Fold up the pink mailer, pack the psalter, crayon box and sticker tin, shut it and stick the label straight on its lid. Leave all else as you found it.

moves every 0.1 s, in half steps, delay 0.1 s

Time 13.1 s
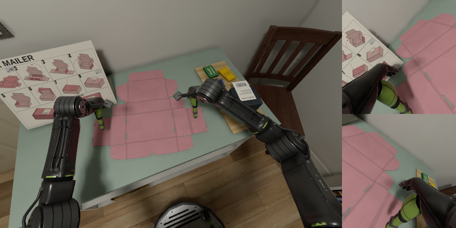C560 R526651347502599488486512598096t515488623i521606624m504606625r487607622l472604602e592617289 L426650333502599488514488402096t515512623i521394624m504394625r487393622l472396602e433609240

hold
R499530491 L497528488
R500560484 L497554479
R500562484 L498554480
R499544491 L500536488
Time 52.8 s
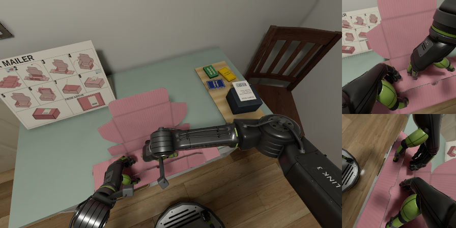C560 R492658290542589514409542504096t515488623i521605624m505608624r487607622l472604602e568594289 L465656277541589518540500408051t516489625i521422625m504422625r488422622l472420609e426626177

R506514487492530491500i503506498m500498501 Lt502487499
R507514489493524495500m500497502 L498504504t501488499
R515520494495512507500t504500500 L497512506t501487499
R521524497498500520500t507500501i501502499m500497502 L497518506
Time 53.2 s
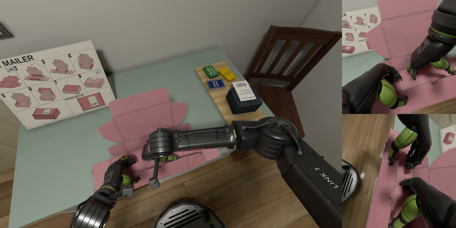C560 R492659288540591504409539516096t508487622i524609623m504605625r487607622l472604602e570596288 L465656278541589518540500408047t517484625i521422625m504422625r488422622l472420609e426626177

R522526499498494524500t509501501i500499500e561518497 L498520504500498500500
R522526499499492526500t511501502i498496502m500504500 L499518503t499493499
R520526498500490523500t512500501m499505500 L498522501t498494499
R516526500499492519500t512498500i498497501m499506499 L498528501t497495499
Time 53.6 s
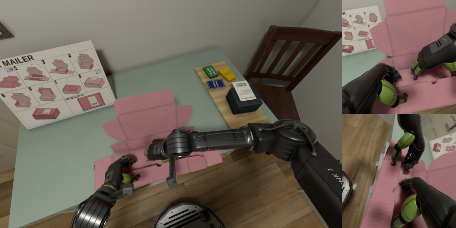C560 R494661289520598507402519509096t511490623i522608623m505602626r487607622l472604602e583599287 L465658278542589519540500408043t518480624i521422625m504422625r488422622l472420609e426627176

R512526500499494514500t512498500m499507500 L499532503t497496499
R510524497499496510500t512497499 L499534503t495496499
Rt511497499m498509500 Lt494495499
Rt511496499m499509499 Lt493493499
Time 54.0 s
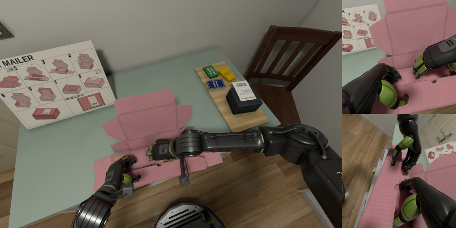C560 R495663290509599508400509505096t515490624i521606624m504602626r487607622l472604602e589601286 L465660278543589518540500408048t519485624i521422625m504422625r488422622l472420609e427627176

R504518495t511495498m499510499 Lt492492500
Rm499511499 Lt491491500
Rt512496498m498511499
Rt509496499m498512499 Lt490489499
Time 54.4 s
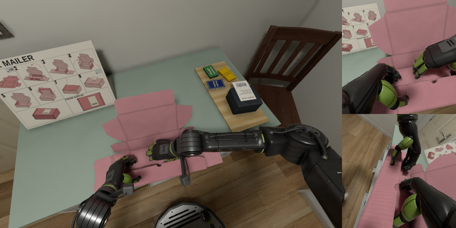C560 R495663290509599508400508505096t518488623i521606624m505604625r487607622l472604602e589601286 L465660278543589518540499408050t518487624i521422625m504422625r488422622l472420609e427627177

Rt508496499
Rm498511499 Lt489488499
R505516493499502494500t507497499
R501512495501498486500 Lt489487499
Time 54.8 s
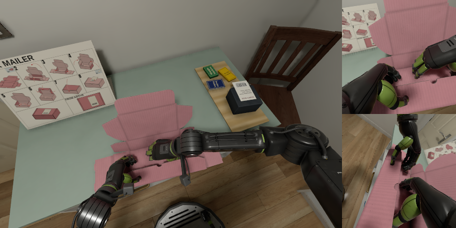C560 R495663290509599508400508504096t517488623i521606624m503608625r487607622l472604602e589601286 L465660278543589518540499408049t517486625i521422625m504422625r488422622l472420609e427627177

R498506497504494472500t506497498 Lt489487498
R494500497506494462500m500507499 Lt489487498
R490498499504496459500t505497498 Lt489487498
R487500498499502459500t503498500m502505500
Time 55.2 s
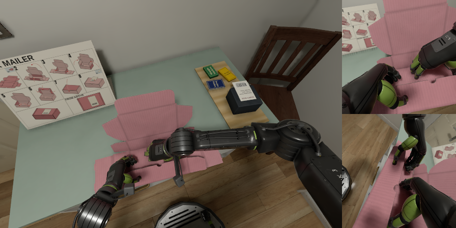C560 R494660290527595513404528500096t520486622i521606624m502609625r487607622l472604602e578596288 L466660278543589518540499408048t516485625i521422625m504422625r488422622l472420609e427627177

R489500497497506460500t498499500
R493502495498512464500t498500500m503506500 Lt489487497
R498506492497520471500t494502501m503506500 Lt488487497
R501510490496528481500t496502501m503505500
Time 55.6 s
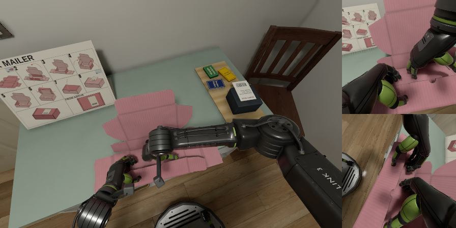C560 R492657289547588509412547508096t519486622i521606624m502608625r487607622l472604602e565593288 L466660278543588518540499408047t516485624i521422625m504422625r488422622l472420609e427627177

R505514488497532490500m504504500
R506516487497534495500e494506497
R508516486497536495500 Lt487487497
R511518491497522499500m504502501
